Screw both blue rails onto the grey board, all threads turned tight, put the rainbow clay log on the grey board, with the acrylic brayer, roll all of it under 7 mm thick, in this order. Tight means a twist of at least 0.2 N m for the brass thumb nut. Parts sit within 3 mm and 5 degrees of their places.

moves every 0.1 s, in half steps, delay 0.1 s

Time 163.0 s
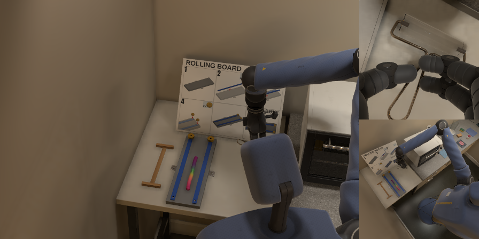C538 R577861666505600498514497401002t500486659i515508659m485512661e645723607

R477436492502504511500t500504498i500498499m500495497e543514492
R459444489499516502500e499502502
R447456487498530499500t500505497i500498499m500494497e476496506
R442478483496540499500e467506514
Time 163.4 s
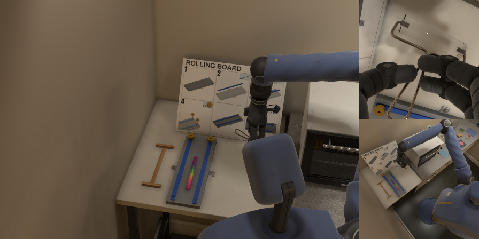C538 R570849664497600499504499400001t500486659i515507658m485512661e656724604

R440490482496546499500e463514519
R440498482498548499500t500506497i500498499m500492496e462520522
R438498484498548499500e463520520
R437498481498548499500t500507496i500498499
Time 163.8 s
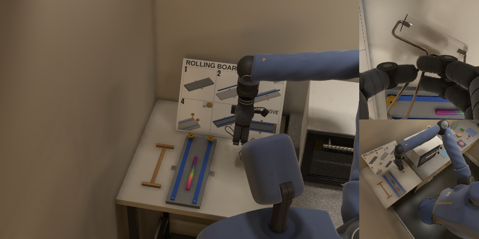C538 R559849662497600499474498404000t500486659i515506658m485512661e651725607

R436496483498548499500
R436496483498548499500t500507496i500498499m500491495e452508514
R439498482496548499500e448504513
R439496482498548499500e452512514
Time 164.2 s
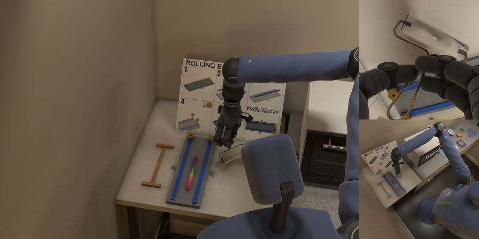C538 R544849658498600498438497421000t500487659i515503657m485512661e639728611

R439496482498548499500t500507496i500500501m500492497e458522517
R438498484498548499500t500505497i500502501m500494497e456524516
R438496484498548499500t500503498i500503502m500495498e456524516
R439498482498548499500e454524515
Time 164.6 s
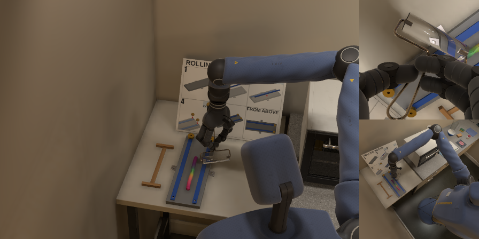C538 R533849655498600497417496444000t500487659i515504658m485512661e632730613

R439496482498548499500e451516512
R439498482498546499500e444496503
R446502485498542499500e449496500
R462512488498528499500e468512505
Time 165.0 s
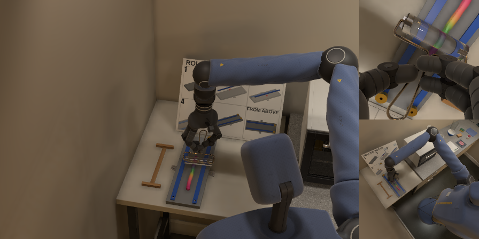C538 R520849652498600497402497479000t500487659i515506659m485512661e619731614

R481520493499514502500e486524510
R494514498499506502500
hold
hold
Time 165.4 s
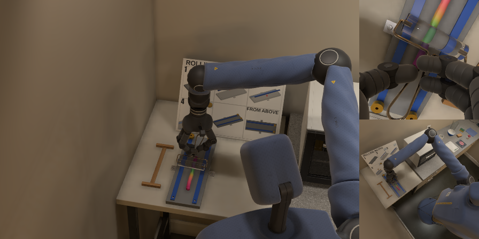C538 R517852651497600496401497486000t500487659i515506659m485512661e618734615

hold
hold
R499516502496494501500
R501534504494488498500
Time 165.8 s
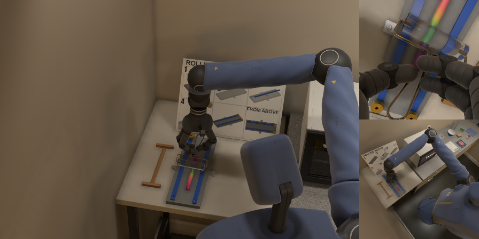C538 R517852651497600496401496485000t500487659i515506659m485512661e618734615

R499530497515492493500
R496512488542498490500
R495500479558502487500e464456483
R493500478562502488500e441456481
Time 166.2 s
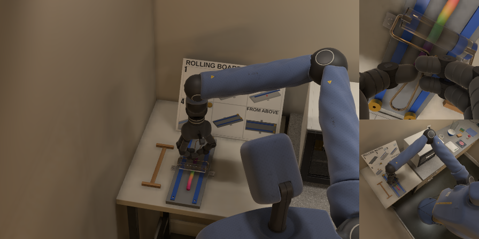C538 R518858651503598517402506482000t500487660i515503655m485511661e613731614

R491504478551502489500t500505497i500505505
R492506476535502492500
R493506472518500496500i500507508m500495497
R494506464509500499500
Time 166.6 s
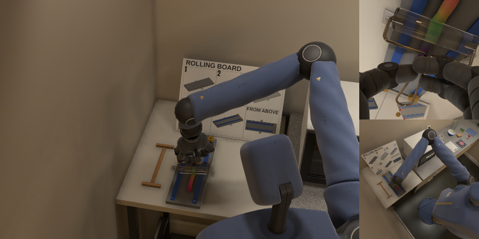C538 R516857648508591541402516485000t500487660i515501653m485511662e604726612

R492506459t500506495m500493495
R489506454
R489506455t500507495m500492495
R489506455e470494493
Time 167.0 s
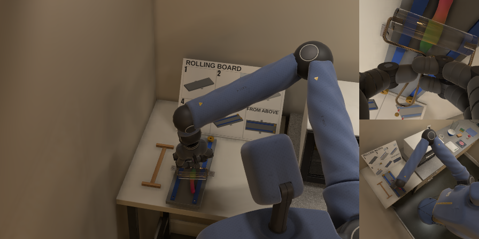C538 R515857640508590542402515486000t500487660i515501653m485511662e601725611

R488506457t500508494m500491494e460474481
R489506455e454466475
R489506455t500509493i500508509m500490493e460478481
R491508456e467494490
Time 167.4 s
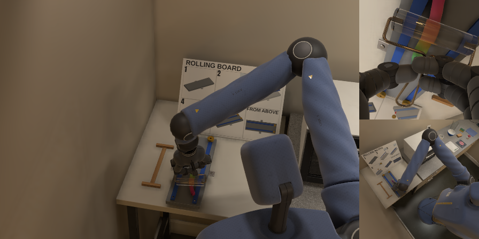C538 R513857631508590542402516486000t500487659i515501654m485511662e593718606

R490508458
R490508458
R491508456
R490506456
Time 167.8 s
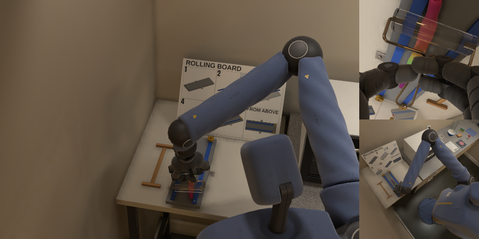C538 R511857623508590542402515486000t500487659i515501654m485511662e590717605

R490508458t500510493m500489493
R492508463
R494508475
hold
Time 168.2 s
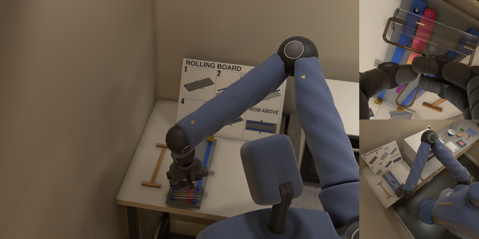C538 R510857617508590542402515486000t500487660i515501654m485511662e587717605

Rt500510492m500488492
hold
hold
hold
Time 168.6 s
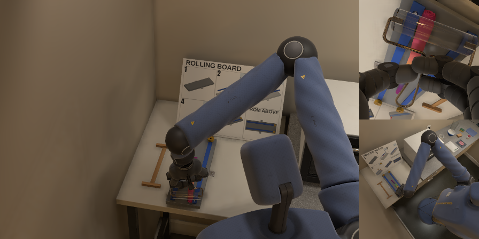C538 R510857616508591542402515486000t500487660i515500654m485511662e587717605

R498508489503502497500e477500494
R497508480503506497500e469498491
R496506475504506499500e464494487
R496506475503506499500e469490486
